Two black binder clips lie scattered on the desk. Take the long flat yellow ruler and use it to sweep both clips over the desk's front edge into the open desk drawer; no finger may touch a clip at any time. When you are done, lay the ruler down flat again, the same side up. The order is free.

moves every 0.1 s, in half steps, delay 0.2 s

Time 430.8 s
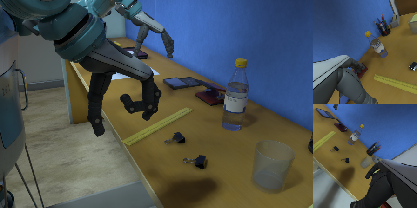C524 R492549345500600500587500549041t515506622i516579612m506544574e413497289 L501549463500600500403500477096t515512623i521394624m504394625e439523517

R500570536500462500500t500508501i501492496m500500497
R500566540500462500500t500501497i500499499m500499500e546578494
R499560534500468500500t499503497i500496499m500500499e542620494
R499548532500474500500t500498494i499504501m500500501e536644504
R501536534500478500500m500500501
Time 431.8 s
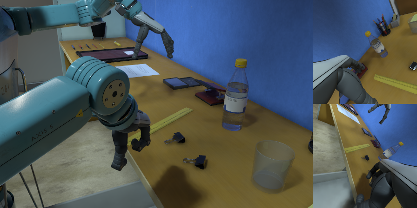C524 R493580365500600500544500590029t516516607i516578607m506543574e434545291 L501550463500600500403500477096t515512623i521394624m504394625e439522517

R503536570500462500500
R503530572500464500500
R503522574500464498500
R503518576500464498500
R503516576500464500500
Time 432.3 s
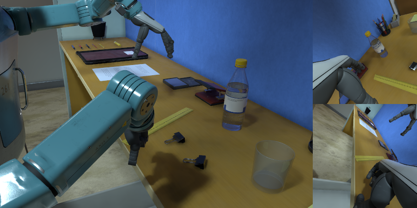C524 R493590383500600500510500599030t516516607i516578607m506543574e448562307 L501549463500600500403500477096t515512623i521394624m504394625e439522517

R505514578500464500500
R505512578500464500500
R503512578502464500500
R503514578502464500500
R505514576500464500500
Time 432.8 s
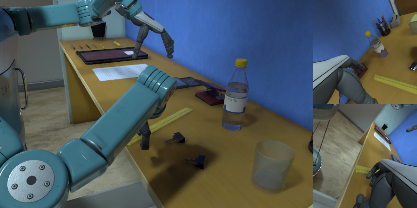C524 R495594404500600500476500597030t516516607i516578607m506543574e460567327 L501549463500600500403500477096t515512623i521394624m504394625e439522517

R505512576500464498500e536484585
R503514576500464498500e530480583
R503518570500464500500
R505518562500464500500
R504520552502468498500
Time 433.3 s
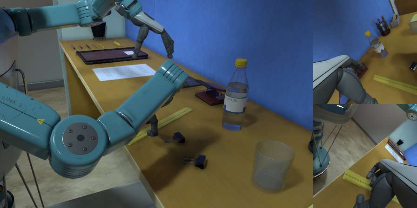C524 R496598425500600500445500583030t516516607i516578607m506543574e469564350 L501549463500600500403500477096t515512623i521394624m504394625e439523517

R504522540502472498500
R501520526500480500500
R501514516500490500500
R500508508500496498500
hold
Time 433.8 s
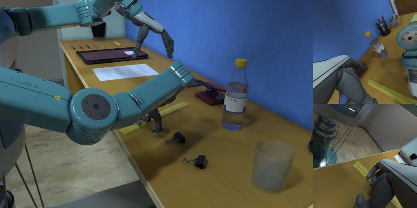C524 R497603436499600500425499567030t516516607i516578607m506543574e471559370 L501549463500600500403500477096t515512623i521394624m504394625e439523517

hold
R493498516500502500500
R486496537500504500500
R480494551500506500500
R478496553
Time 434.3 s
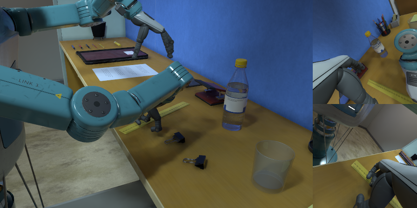C524 R496604439500600500425500566030t516516607i516578607m506543574e471559372 L501549463500600500403500477096t515512623i521394624m504394625e439523517

R482502543500504500500
R487510529
R495516512
R498520504
R500518500
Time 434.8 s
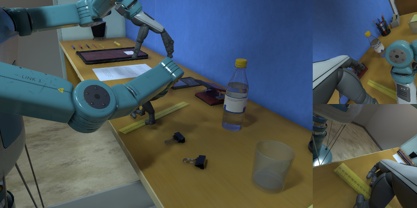C524 R491604450500600500428500569030t516516607i516578607m506543574e469558381 L501549463500600500403500477096t515512623i521394624m504394625e439523517

R500514500
hold
hold
hold
Rt500505499i500495500
hold
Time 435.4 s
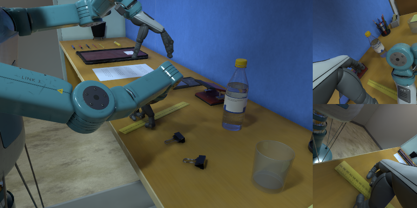C524 R491607450500600500428500569029t516516607i516578607m506543574e468559381 L501549463500600500403500477096t515512623i521394624m504394625e439523517

hold
Rt500504500i500496501
Ri500496501
Ri500496501
Rt501502500i501496501
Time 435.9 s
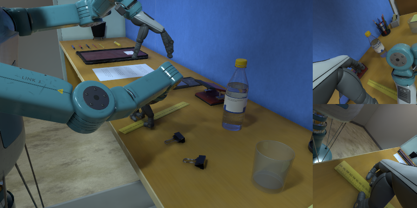C524 R491607451500600500427500569021t516521606i517573607m506543574e468559382 L501549463500600500403500477096t515512623i521394624m504394625e439523517

Rt501503500i501496501
Rt501500500i500499500
Rt500502499i500497499m500500498
R502502496t500504499i500496499m500500497
R502492496
R500480498m500500497
R500472500t500505498i501495498m500500497
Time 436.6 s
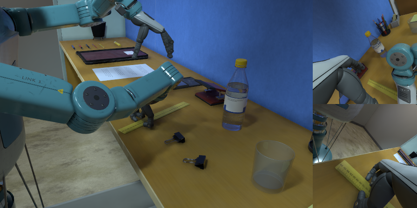C524 R491607450500600500428500569019t517523607i517570607m506543572e468559381 L501549463500600500403500477096t515512623i521394624m504394625e439523517

R500472500t500506498i501494498
R500472500
R500478500t500507498i501493498m500501498
hold
R500498500t500508497i501492497m500500498
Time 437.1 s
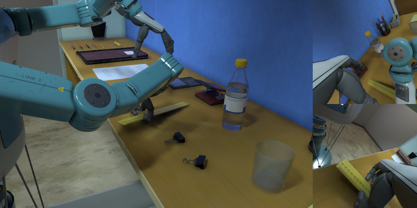C524 R491600450500600500428500569018t517523607i517570608m506543569e469557380 L501549463500600500403500477096t515512623i521394624m504394625e439523517

Rt500509497i501491496m500500498
hold
R500500490500500502500t501510497i502490496m500501498
R499500470498498504500
R500500444496498504500t501512496i502489495m500500498
R497500424498496502500e509518428
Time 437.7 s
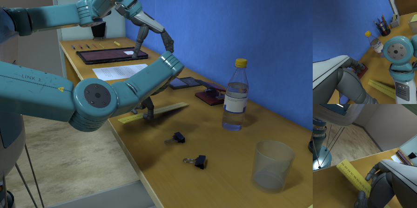C524 R491599448499600500427500569019t517523607i517570608m506545565e469557380 L501549463500600500403500477096t515512623i521394624m504394625e439523517

R496504410498494500500
R496510402498492500500
R496516404500494500500i502488495m500501499
R496522412500494502500
R497524426
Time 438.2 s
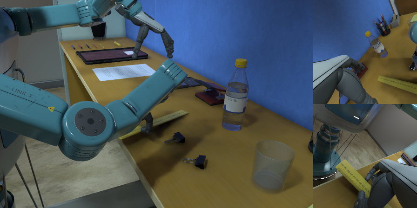C524 R490601426499600498424500565019t517523607i517569608m506544564e470562361 L501549463500600500403500477096t515512623i521394624m504394625e439523517

R498522446500496500500
R499516466500502500500
R501508486498514500500
R502504500498526500500
R504502508500534500500
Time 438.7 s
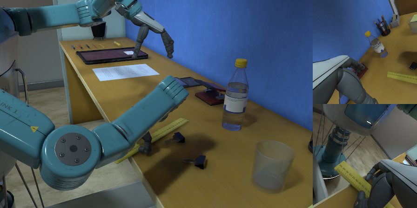C524 R489606411498600499424500565019t517523607i517569608m506545563e467567346 L501549463500600500403500477096t515512623i521394624m504394625e439523517

R506500510500538500500
R506500510500538500500
R506500510500538500500
R506500510500538500500e491506478
R508500510502538500500
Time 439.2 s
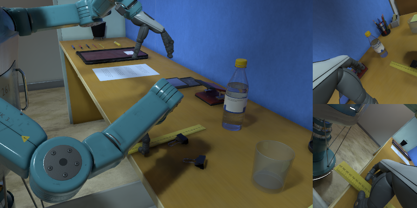C524 R491606413498600498449500586019t517523607i517569608m506545563e464569341 L501549463500600500403500477096t515512623i521394624m504394625e439523517

R508500508502538500500
R508500508500538500500
R508500508500538500500
R510500506500538500500
R510500506500538500500
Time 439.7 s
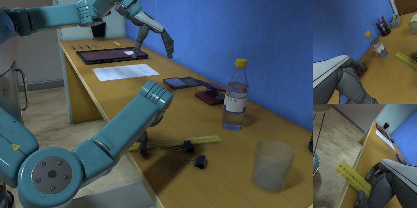C524 R493606415498600499482500598019t517523607i517569608m506545563e461571336 L501549463500600500403500477096t515512623i521394624m504394625e439523517

R510500504500538500500
R510500504500538500500
R512500503502538500500
R510500504502538500500
R510500502500538500500
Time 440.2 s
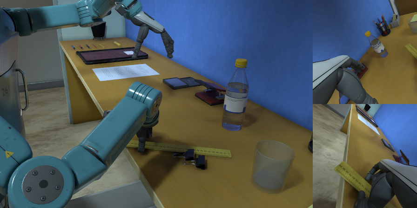C524 R496606416497600500518500598019t517523607i517569608m506545563e459574334 L501549463500600500403500477096t515512623i521394624m504394625e439523517

R512500499500538500500
R512500499500538500500
R512500499500538500500
R510500500500538500500
R510500498500538500500
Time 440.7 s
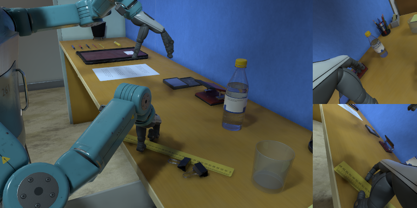C524 R499606417497600502551500586019t517523607i517569608m506545563e456577333 L501549463500600500403500477096t515512623i521394624m504394625e439523517

R510500498500538500500
R510500496500538500500
R512500493498538500500
R510500496498536498500
R498500490500532498500
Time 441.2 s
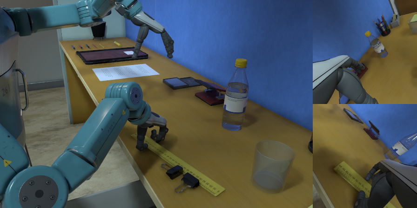C524 R502606416498600503578500562019t517523607i517569608m506545563e454580336 L501549463500600500403500477096t515512623i521394624m504394625e439523517

R475500481500526500500
R447500470500518500500
R420500459
R420500461
R445500474
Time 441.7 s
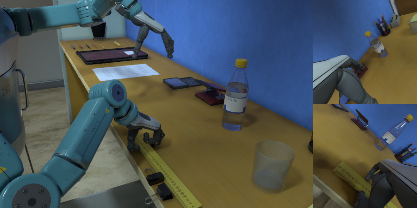C524 R495606411499600503591499542019t516523607i517569608m506545563e450584336 L501549463500600500403500477096t515512623i521394624m504394625e439523517

R473500489
R492500496
R498500498
hold
hold
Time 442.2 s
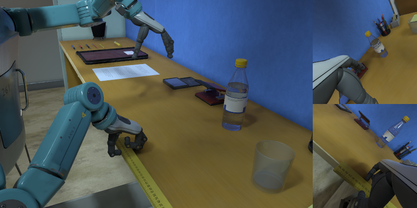C524 R485606406499600503591500542019t517523607i517569608m506545563e443586329 L501549463500600500403500477096t515512623i521394624m504394625e439523517

hold
hold
hold
hold
hold
